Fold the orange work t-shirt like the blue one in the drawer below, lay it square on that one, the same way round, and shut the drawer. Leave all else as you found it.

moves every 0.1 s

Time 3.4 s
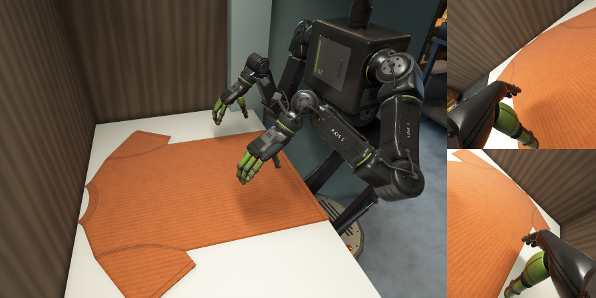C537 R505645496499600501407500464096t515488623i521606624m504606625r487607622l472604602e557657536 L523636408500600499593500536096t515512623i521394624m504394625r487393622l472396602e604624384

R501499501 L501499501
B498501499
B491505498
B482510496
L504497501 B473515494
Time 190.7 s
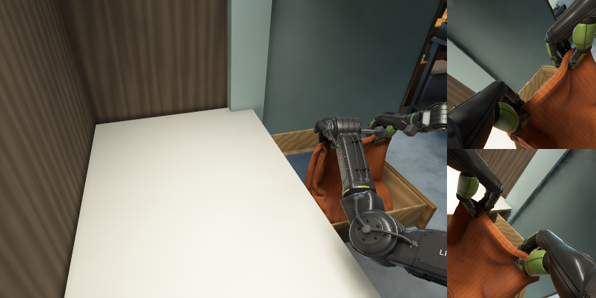C537 R625643456484596525451470582002t518541624i523559627m506557626r488547620l472552609e719613407 L584643449504596529488529405001t520468623i521451625m504454625r488457619l472412610e574620339

R501499497 L501498498 B501500500
R501499496 L501498496 B503500500
R501499496 L501499495 B504499500
R501499495 L501500495 B505499500
R502499493 L502499493 B506499499
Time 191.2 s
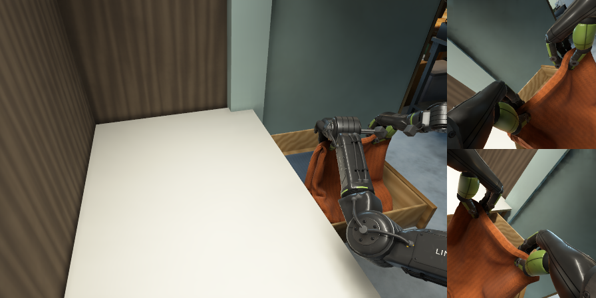C537 R625643455484596525451470582002t518541624i523559627m506557626r488547620l472552609e719613409 L584643449503596529488529405001t520468623i521451625m504454625r488457619l472412610e572621339

R502499492 L502499491 B507499499
R502499491 L502498491 B508498500
R502499491 L502498490 B509498500
R503499490 L502499489 B509498499
R503499489e503497501 L502499488 B510498499
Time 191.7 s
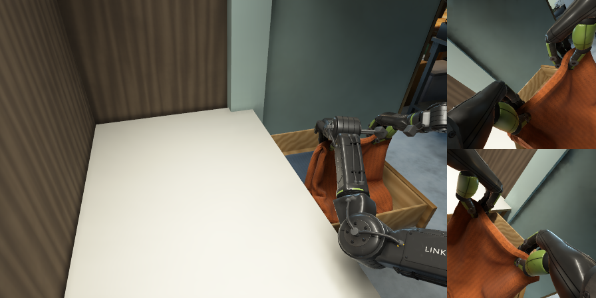C537 R625643455484596525451470582002t518541624i523559627m506557626r488547620l472552609e720614413 L584643449504596529488529405001t520468623i521451625m504454625r488457619l472412610e569623340

R503498487e503497501 L503498487 B512498499
R503498487e502501499 L502499487 B513498499
R503500487 L502500487 B513498499
R503498486 L503499486 B514498500
R503499485 L504499484500499500500 B514497500
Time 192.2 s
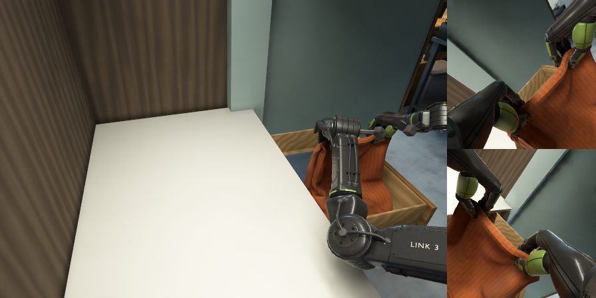C537 R625642456484595525451470582002t518541624i523559627m506557626r488547620l472552609e720615419 L583643449504596529488530405001t520468623i521451625m504454625r488457619l472412610e565626341

R503499484 L503498484 B515497499
R504499484 L504499483 B515497499
R504499485500499499500 L504499484 B516497499
R504499483 L503499483 B516497499
R503499483 L503499484 B516498499
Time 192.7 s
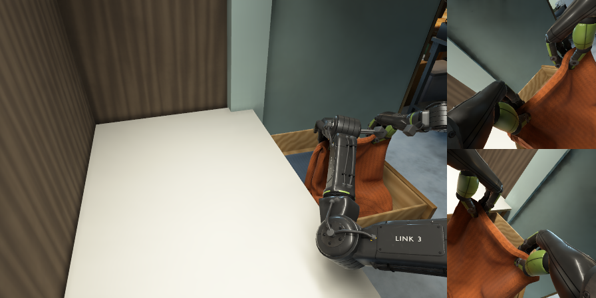C537 R625643456485596525450471582002t518541624i523559627m506557626r488547620l472552609e719616426 L583643449503595530488530405001t520468623i521451625m504454625r488457619l472412610e560629343

R503499483 L503499483 B516498499
R504499483 L503498482 B517497499
R504499483 L504499483 B516497499
R504499484e501501500 L504499484 B516497499
R504499483e501501500 L504499483 B516497499
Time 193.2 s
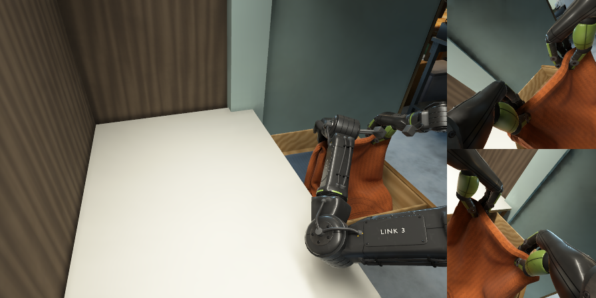C537 R624643456485596525451471582002t518541624i523559627m506557626r488547620l472552609e718618434 L583642449504595530488530405001t520468623i521451625m504454625r488457619l472412610e555631345

R504498484e501501500 L503499483499499500500 B516497499
R503499484 L503499484 B516497499
R503499484 L504499484e494499488 B516497499
R503499485499499500500 L504499485 B515497499
R504499486 L503499485500500500500 B514498499
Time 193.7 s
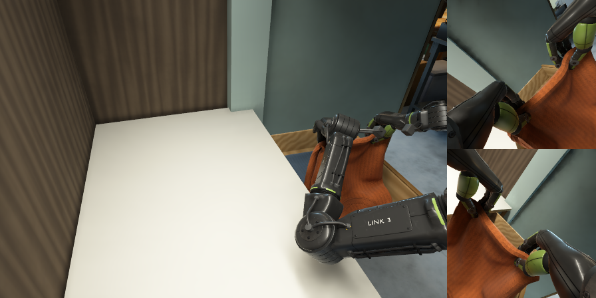C537 R624643456485596525450471582002t518541624i523559627m506557626r488547620l472552609e716619442 L583643449504596529488529405001t520468623i521451625m504454625r488457619l472412610e550632348

R504499486 L503499485 B513498499
R503498486 L503498486 B513498499
R503499487 L503499487 B512498499
R503500489 L503499489 B511498499
R503499489 L502499489 B510498500
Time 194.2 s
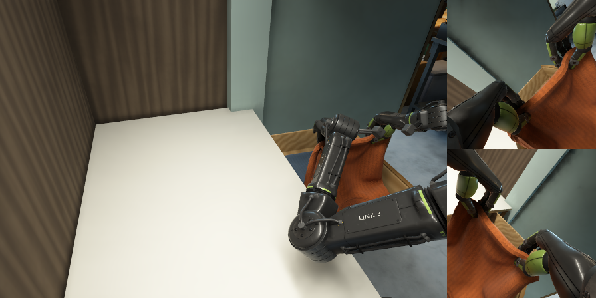C537 R624643456485596525451471582002t518541624i523559627m506557626r488547620l472552609e714621447 L583643449504596529488529405001t520468623i521451625m504454625r488457619l472412610e547633349

R503499490 L502498489 B510498500
R502499491 L502499491 B509498499
R502499492 L502499492 B508498499
R502499493 L502499493 B506499500
R502498494 L502499494 B505499500
